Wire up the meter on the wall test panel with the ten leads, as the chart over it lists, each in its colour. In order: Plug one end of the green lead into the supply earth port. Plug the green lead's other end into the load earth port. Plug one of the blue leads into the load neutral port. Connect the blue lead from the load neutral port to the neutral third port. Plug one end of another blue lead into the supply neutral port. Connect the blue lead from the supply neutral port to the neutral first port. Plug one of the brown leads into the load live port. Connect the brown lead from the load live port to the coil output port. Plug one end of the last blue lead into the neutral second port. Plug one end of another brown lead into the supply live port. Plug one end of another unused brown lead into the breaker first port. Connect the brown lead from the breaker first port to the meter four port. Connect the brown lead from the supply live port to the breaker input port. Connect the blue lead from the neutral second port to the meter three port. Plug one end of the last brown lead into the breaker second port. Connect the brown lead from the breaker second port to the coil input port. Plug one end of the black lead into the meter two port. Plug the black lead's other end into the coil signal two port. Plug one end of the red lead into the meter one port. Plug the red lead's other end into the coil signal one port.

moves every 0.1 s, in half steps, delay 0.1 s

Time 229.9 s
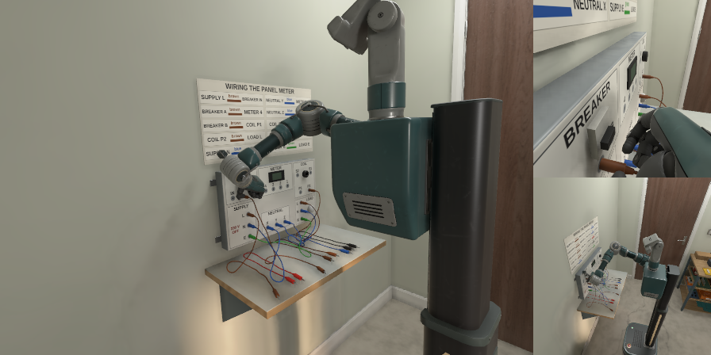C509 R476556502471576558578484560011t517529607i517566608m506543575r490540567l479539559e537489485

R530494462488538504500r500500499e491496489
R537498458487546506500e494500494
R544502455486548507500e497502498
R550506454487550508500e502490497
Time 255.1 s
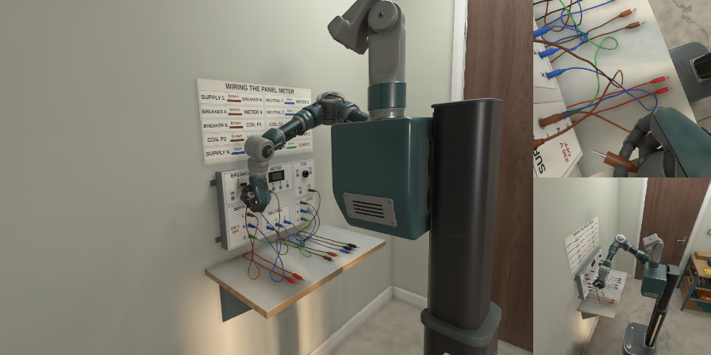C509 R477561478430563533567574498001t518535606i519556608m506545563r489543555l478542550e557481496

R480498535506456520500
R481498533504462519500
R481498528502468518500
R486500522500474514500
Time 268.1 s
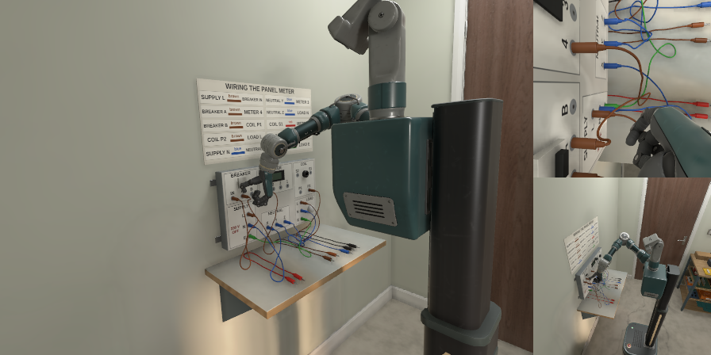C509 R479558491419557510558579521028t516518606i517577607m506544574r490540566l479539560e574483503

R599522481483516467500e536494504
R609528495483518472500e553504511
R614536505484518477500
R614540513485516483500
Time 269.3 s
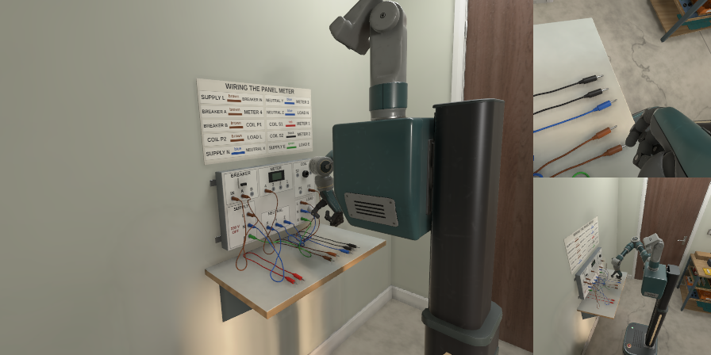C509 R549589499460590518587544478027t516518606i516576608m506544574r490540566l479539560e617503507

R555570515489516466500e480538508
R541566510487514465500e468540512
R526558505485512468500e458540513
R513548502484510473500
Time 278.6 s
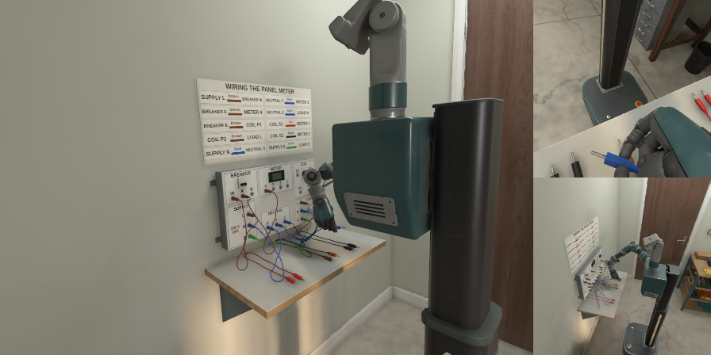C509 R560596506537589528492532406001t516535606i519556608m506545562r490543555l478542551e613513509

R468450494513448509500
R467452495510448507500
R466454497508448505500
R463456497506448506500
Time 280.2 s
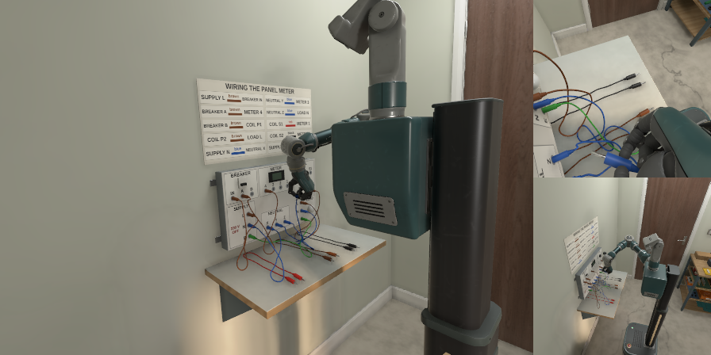C509 R522564512456581539587549498001t516535606i519556608m506545562r490543555l478542551e596496509

R465490525511450505500
R469494525511452505500t502513493i503487492
R473496523510458507500
R477498521510464507500
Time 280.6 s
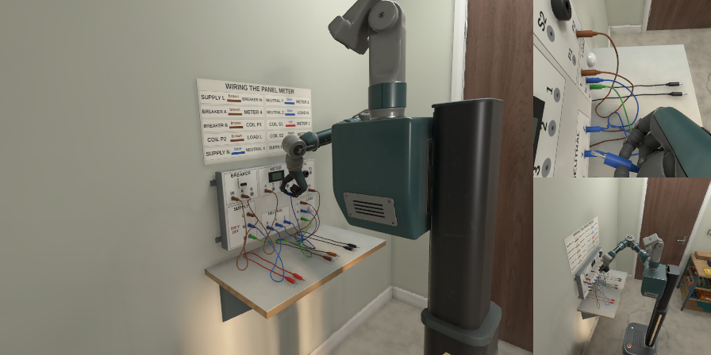C509 R513562517442577526580549534001t516535606i519556608m506545562r490543555l478542551e598496509

R482498517508470505500t502511494i503488493
R487498513504478505500
R493498507502488504500
hold
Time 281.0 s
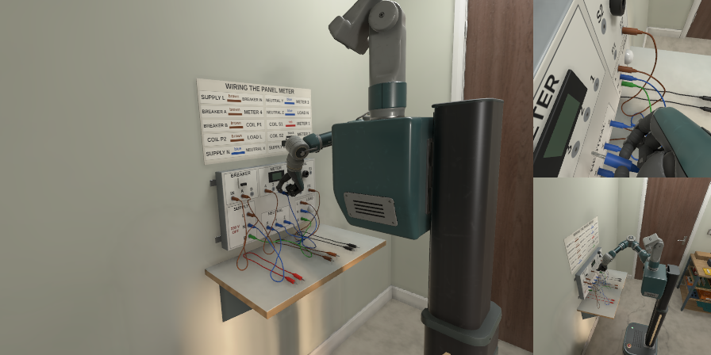C509 R509562521434574515568550553001t516535606i518556608m506545562r490543555l478542551e602498509

hold
hold
hold
R497498501
R494498506
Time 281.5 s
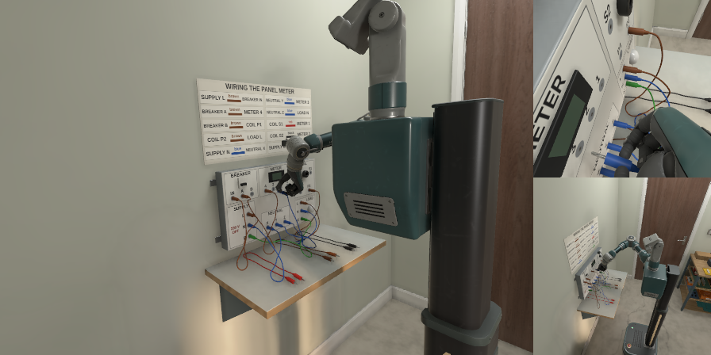C509 R509562522433573514567550555001t516535606i518556608m506545562r490543555l478542551e603498509

R491496506e496494499
R491496506e496494499
R491496506e493498500
R491498506
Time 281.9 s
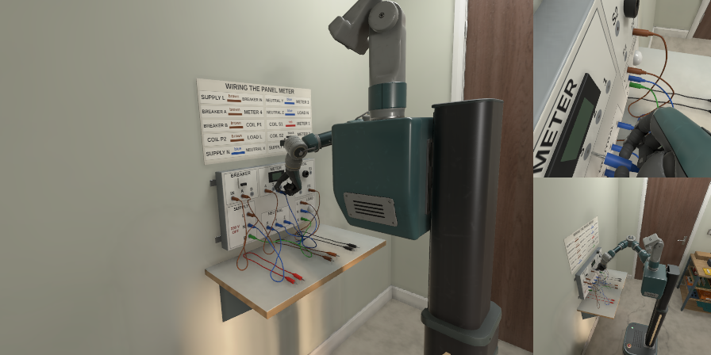C509 R507562524433573514567550555001t516535606i519556608m506545562r490543555l478542551e601497509

R494498506
R498496503
R498494503503502502500
R497492505505504503500
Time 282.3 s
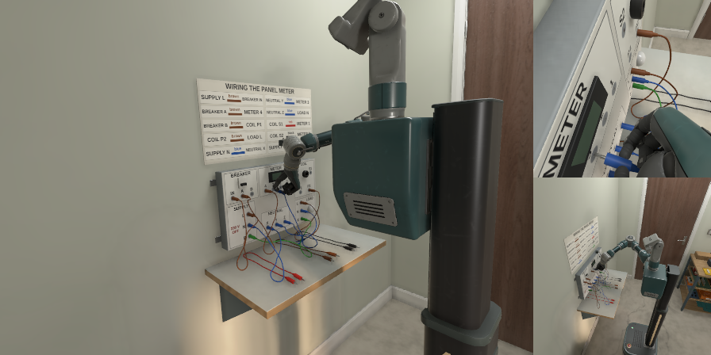C509 R506561525433573514567550555001t516535606i519556608m506545562r490543555l478542551e600497509

R493494507508506505500
R489496509509508508500t502514493i503486491
R486498510507506507500t503516492i504484489
R487496508t503518490i504482487
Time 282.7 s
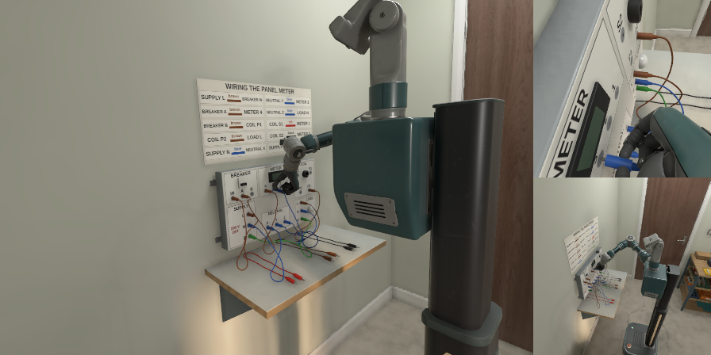C509 R505561527431569521567551554001t515535606i518556609m506545562r490543555l478542551e600498509

R485494509t505520488i505480485
R482494512t506522487i505478483
R481494514t507523486i506477482
R480494516
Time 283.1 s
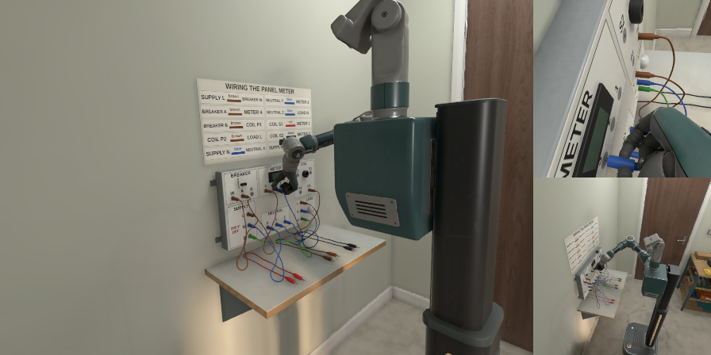C509 R504560528431569522567550554000t513536605i518557609m506545562r490543555l478542551e598498509

R476494518
R478496519
R479496517
R477496521
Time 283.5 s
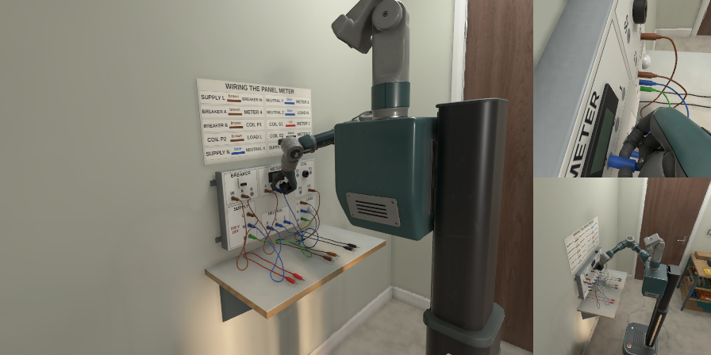C509 R503560529431569522568550554000t513536605i518557608m506545562r490543555l478542551e597498510

R477496521
R479496517
R490500508
R501502498
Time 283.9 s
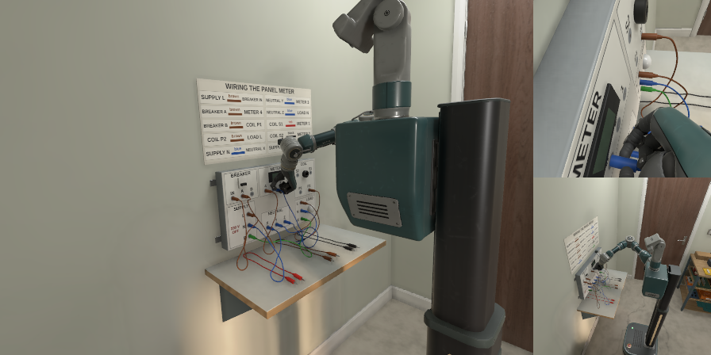C509 R503560529431569522568551554000t512536604i518557609m506545562r490543555l478542551e596498510

R502502497
hold
hold
hold
Rt507516491i504483488m500499503r500499502l500499501
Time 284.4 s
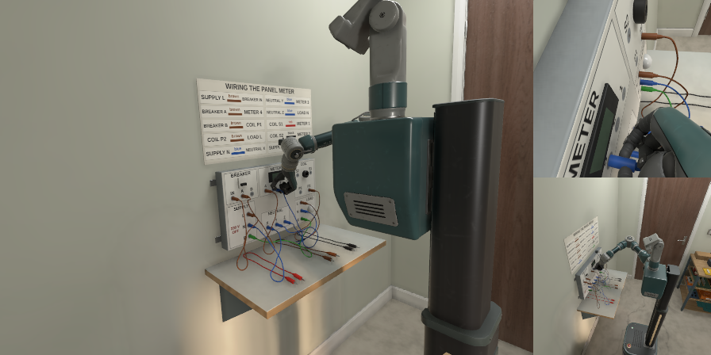C509 R503560529430568522567551554000t513536605i518557609m506545562r490543555l478542551e598498510

Rt505503500i501497496m500498507r500498506l501498505
Rt504494502i499507499m500499507r500499506
Rt504492503i499509500m500500504r500498508
Rt503492502i499509500m500499504l500500502
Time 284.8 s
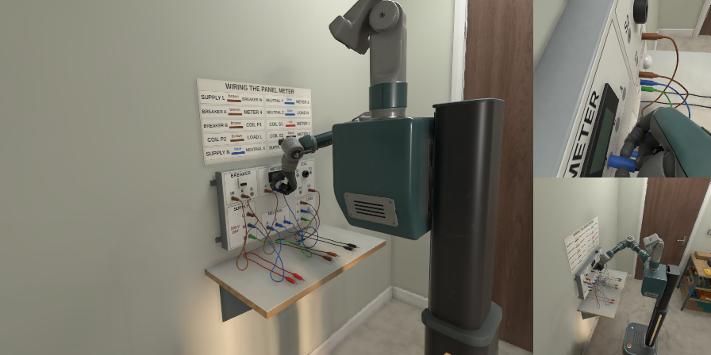C509 R503560529430568522567551555005t516532606i518560607m506543569r490542561l478540555e598498510

Rt501497500i499504500m500499505r500499505
Rt500500499m500499505r500500504l500500502
Ri500499500m500501505
R501504496
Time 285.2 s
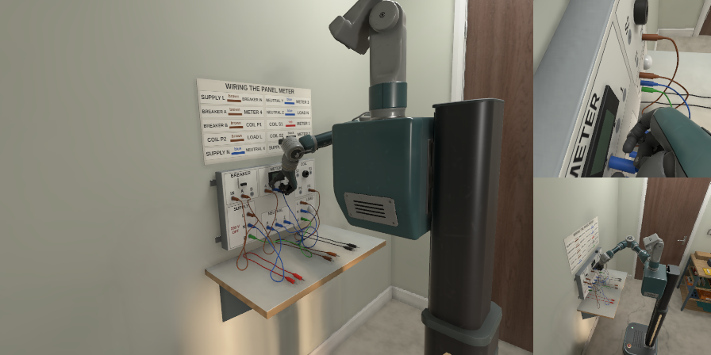C509 R503560529430568522567551555012t518528607i517566608m507542572r490540567l478540558e598498510

R502502494t500497499i500503500m499502504l501500501
R507496493t499491501i499509500m499502504
R514488490t499490500i499510500m499502504r500501500
R521484483498506496500t499493500m500501501r500500499l500499501
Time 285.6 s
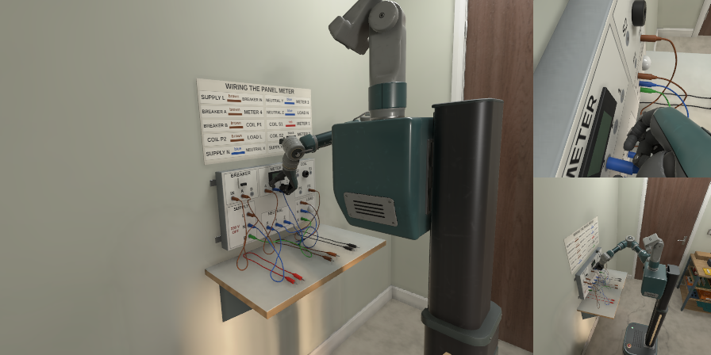C509 R504559529430568522567551554021t517522607i517572608m506544576r490540568l479540559e599498509

R527482477493512493500m500499498r500500498e508482496
R532488466485520490500
R537496455478528486500
R542506446473534487500
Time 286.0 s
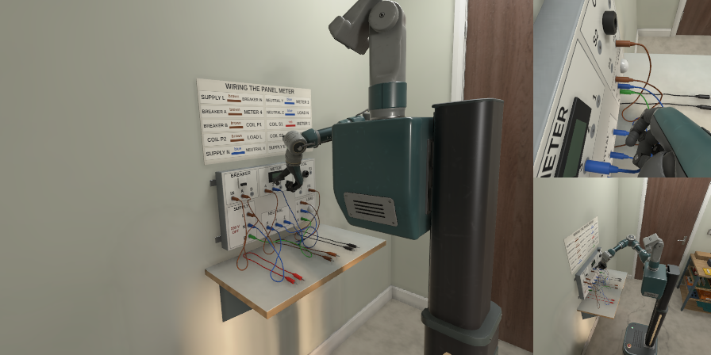C509 R511557524437574524575550542027t516518606i516576608m506543575r490540566l478539559e601495509

R546514444472540489500
R551524445471542493500
R551534445471544497500
R550544449474546500500e523520501
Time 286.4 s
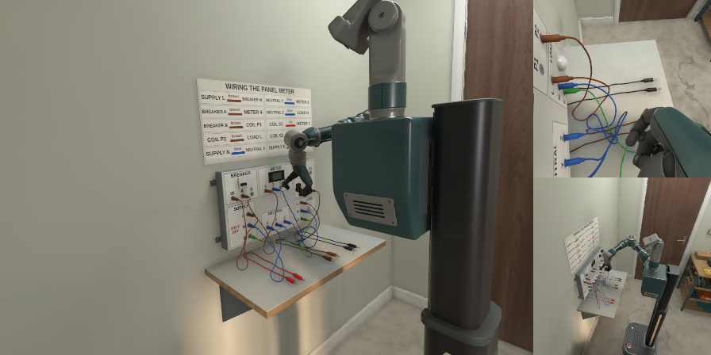C509 R522561512449583525586551507027t516518606i516576608m506543575r490540566l478539559e601495509

R546554451478546500500e523520501
R544564455483548501500
R542572458487548498500
R537578462487548491500
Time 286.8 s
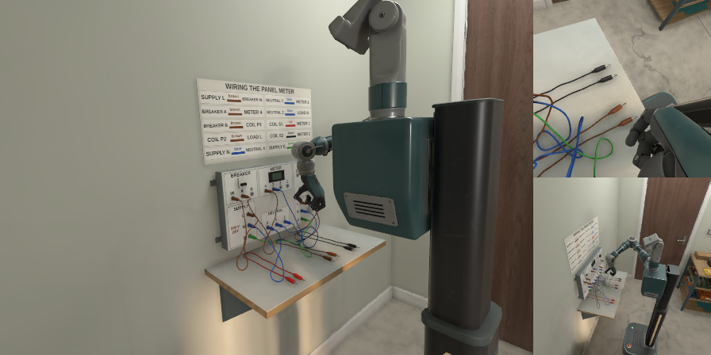C509 R533574503458586529581550469027t516518606i516576608m506543575r490540566l478539559e606500509

R532582466485546486500
R525582473483542482500
R520580477480538480500
R514576483475534479500
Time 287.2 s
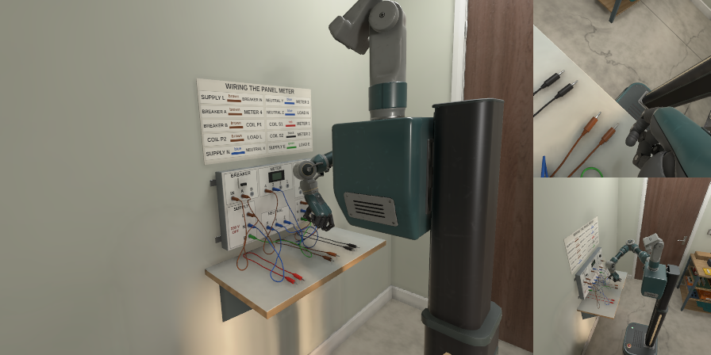C509 R540592497479593530570536439027t516518606i516576608m506543575r490540566l478539559e604509511

R510568488473532480500e473536504
R506558494473526482500
R502548497474520485500
R499536497478516490500
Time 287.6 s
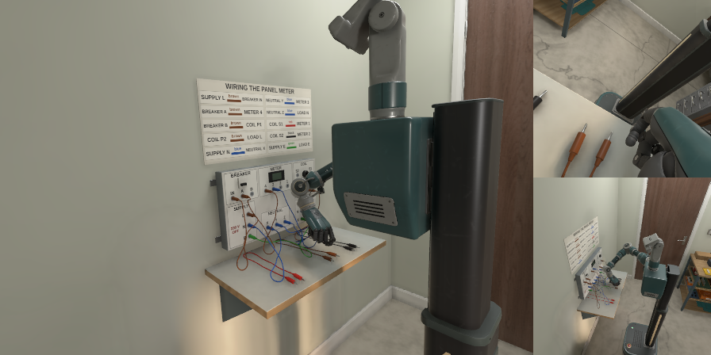C509 R543607494498599514558512420027t516518606i516576608m506543575r490540566l478539559e598517511

R499524497483512493500
R501512498491506496500
R501502498497500498500
hold
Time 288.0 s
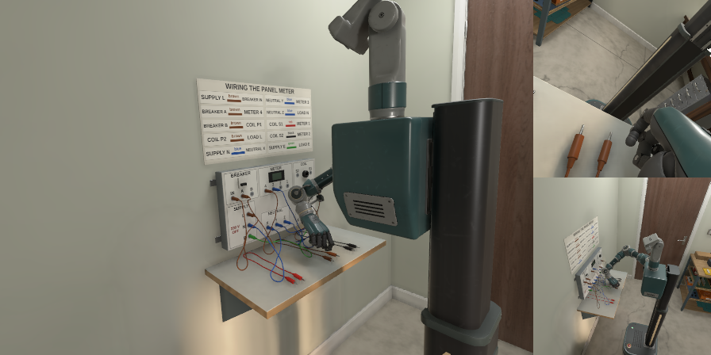C509 R543611494504600503552500415027t516518606i516576608m506543575r490540566l478539559e595523511

hold
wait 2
R509508497502496501500
R520518494502492501500
R528524494499492502500
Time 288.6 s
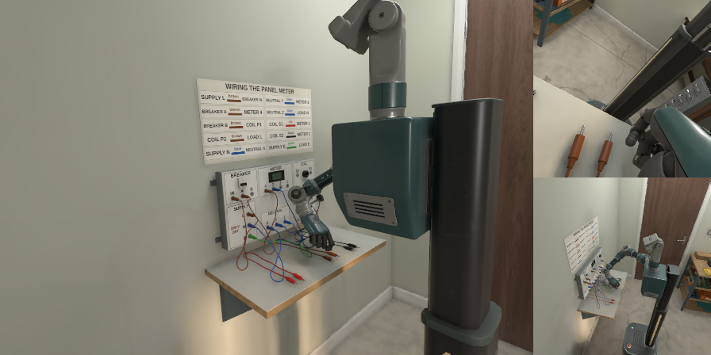C509 R544612494504600503554500416027t516518606i516576608m506543575r490540566l478539559e595523511

R525524495499492502500
R522522495500492500500
R518520495500492500500
R509520497
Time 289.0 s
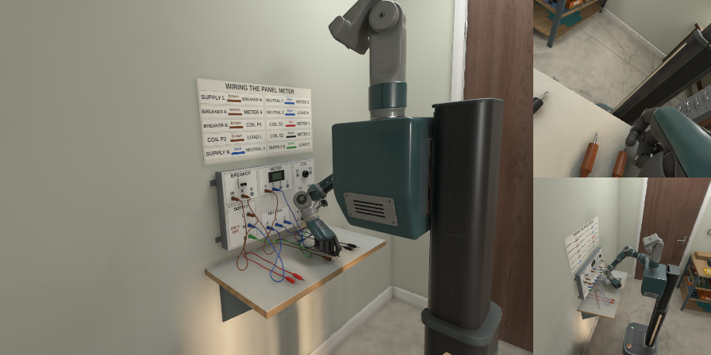C509 R549617493503600502559500419027t516518606i516576608m506543575r490540566l478539559e597525511

R504518498
R499514497
R496510495
R487506487
